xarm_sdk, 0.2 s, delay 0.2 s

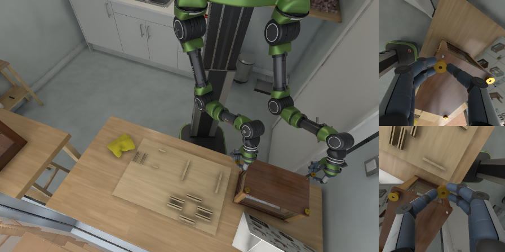R 584 40 1122, -9 -9 -99, -98 -19 10, 16, tips 0 -16 145, 12 17 146, -12 17 146. L 651 419 1118, -2 -1 -100, 100 2 -2, 17, tips 0 17 145, 12 -17 146, -12 -18 146. Base. Camera 973 -274 2038, -55 7 -83, 3 100 6
right.set_servo_cartesian([583.8, 39.9, 1121.6, 174.0, -4.3, -78.8])
right.set_gripper_position(109)
right.move_thumb(0.0, -16.4, 144.6)
right.move_index(11.5, 17.0, 145.8)
right.move_middle(-11.5, 16.9, 146.3)
left.set_servo_cartesian([651.3, 418.6, 1118.5, -178.8, 0.5, 91.2])
left.set_gripper_position(115)
left.move_thumb(0.0, 16.7, 145.1)
left.move_index(11.5, -17.4, 146.1)
left.move_middle(-11.5, -17.7, 146.5)
base.move(0.0, 0.0, 0.0)

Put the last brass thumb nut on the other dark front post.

right.set_servo_cartesian([550.5, 142.1, 1126.7, 179.6, -0.2, -69.0])
right.set_gripper_position(11)
right.move_thumb(0.0, -6.4, 140.6)
right.move_index(11.5, 8.2, 142.8)
right.move_middle(-11.5, 7.8, 143.2)
left.set_servo_cartesian([654.6, 420.4, 1105.7, -180.0, 0.2, 91.6])
left.set_gripper_position(15)
left.move_thumb(0.0, 10.4, 143.1)
left.move_index(11.5, -10.6, 144.1)
left.move_middle(-11.5, -10.6, 143.5)
